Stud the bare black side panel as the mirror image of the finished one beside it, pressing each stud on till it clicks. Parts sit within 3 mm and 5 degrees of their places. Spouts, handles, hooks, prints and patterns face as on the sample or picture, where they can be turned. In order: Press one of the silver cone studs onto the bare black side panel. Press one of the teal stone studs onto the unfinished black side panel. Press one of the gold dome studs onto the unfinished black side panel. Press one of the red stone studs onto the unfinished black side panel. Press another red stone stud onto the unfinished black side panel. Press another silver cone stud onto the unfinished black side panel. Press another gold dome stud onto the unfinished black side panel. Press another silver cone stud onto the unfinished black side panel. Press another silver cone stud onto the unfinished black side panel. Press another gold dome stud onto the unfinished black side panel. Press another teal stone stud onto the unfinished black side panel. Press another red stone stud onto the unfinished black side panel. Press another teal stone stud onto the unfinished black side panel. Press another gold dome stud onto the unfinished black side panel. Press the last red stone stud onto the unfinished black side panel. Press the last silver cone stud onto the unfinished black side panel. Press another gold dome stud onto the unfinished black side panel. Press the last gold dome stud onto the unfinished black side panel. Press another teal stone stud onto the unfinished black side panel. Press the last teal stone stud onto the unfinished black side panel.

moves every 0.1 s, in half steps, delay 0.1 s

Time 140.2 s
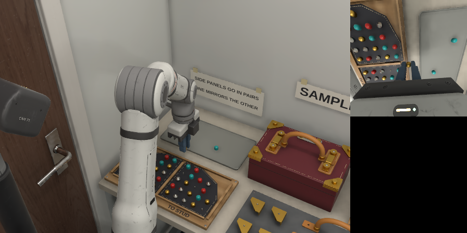C540 R495748498500600501555500584013e476633428

R493502419
R497506442
R498506464
R498504483
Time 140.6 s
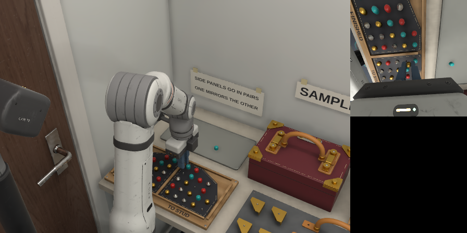C540 R494748483500600500555500584013e473629416

hold
hold
hold
R502514499
R502528499
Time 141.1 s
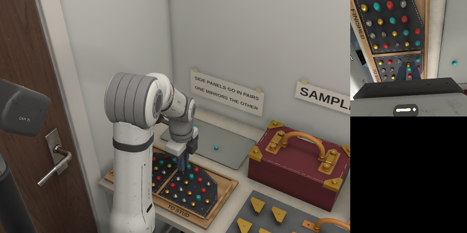C540 R494749482500600500555500584013e473628415

R500532500
R500528500
R500528500
R500528500
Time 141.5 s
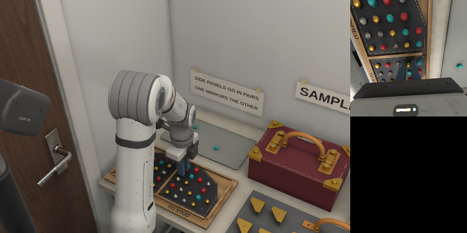C540 R494755482500600500555500584013e474630419

R500512500
R500502500
hold
R500500500
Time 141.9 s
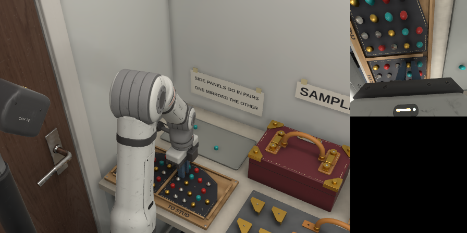C540 R494756482500600500555500584013e475630420

hold
hold
R500500500500500500510
R500498500500500500507
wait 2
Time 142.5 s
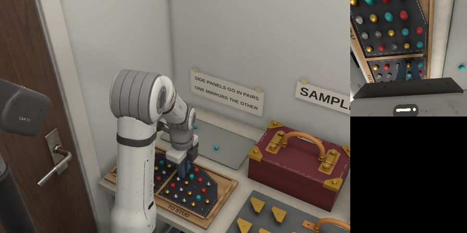C540 R494756482500600500555500584013e475630420

hold
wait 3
R501490502
R501472504
R505464527500496500500
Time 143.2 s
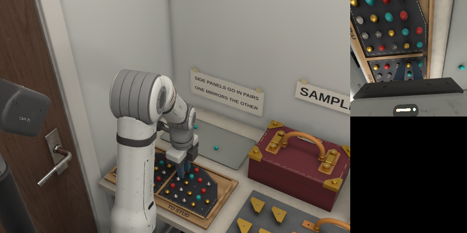C540 R494755482500600500555500584020e474630420

R513470563500490500500
R518486593500488500500
R520494605500486500500
R520498605500486500500
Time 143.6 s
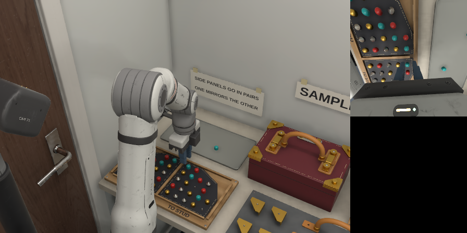C540 R496750494500600500550500587020e475632425

R520500605500486500500
R520500605500486500500
R520502605502486499500
R520506599503488500500
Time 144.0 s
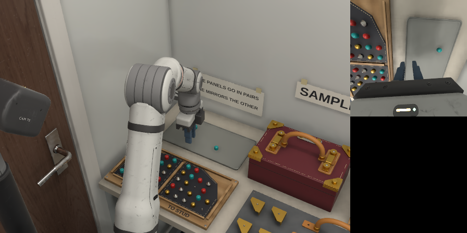C540 R501749516500600499541501591020e479640441

R519512592503488500500
R516518573500490500500
R508522546500494500500
R503518521
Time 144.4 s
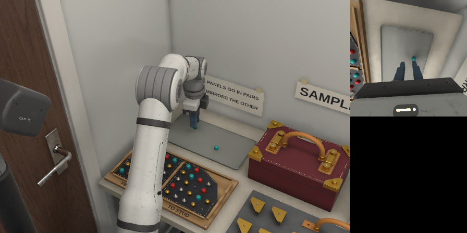C540 R505752535500600499533501595020e482652455

hold
R500502500
hold
hold
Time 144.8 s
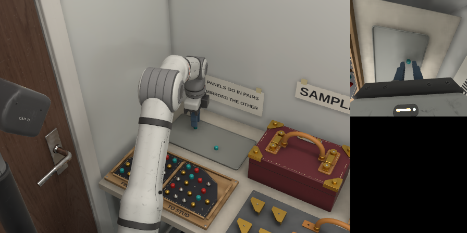C540 R505754538500600500532500595020e483654457

R500512500
R500524500500498500500
R500524500
R500514500
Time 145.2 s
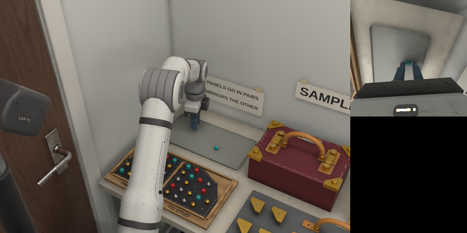C540 R505758538500600500531500595020e483655458

R500506500
hold
hold
hold
R500498500502500499480
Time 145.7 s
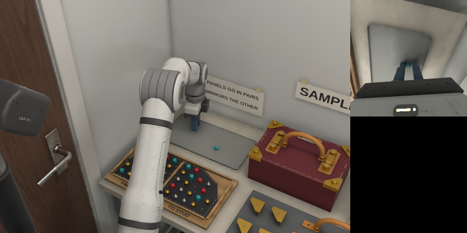C540 R505759538500600500531500595020e483656459

hold
hold
hold
hold
